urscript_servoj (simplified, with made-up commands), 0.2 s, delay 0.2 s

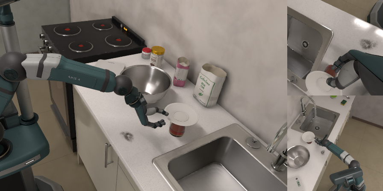R joints -60 21 86 33 170, 406 591 116, 38 89 -23, 2 -26 -97, 27, tips 15 26 124, 21 68 126, 4 68 125. Torso joints 460. Camera 919 13 797, -60 53 -60, 59 80 11
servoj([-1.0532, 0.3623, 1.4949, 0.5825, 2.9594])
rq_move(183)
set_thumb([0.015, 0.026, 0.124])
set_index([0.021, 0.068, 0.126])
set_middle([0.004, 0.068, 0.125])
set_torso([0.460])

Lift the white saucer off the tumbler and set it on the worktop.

servoj([-1.0653, 0.4369, 1.4131, 0.5910, 2.9601])
rq_move(239)
set_thumb([0.016, 0.043, 0.120])
set_index([0.021, 0.054, 0.123])
set_middle([0.004, 0.059, 0.123])
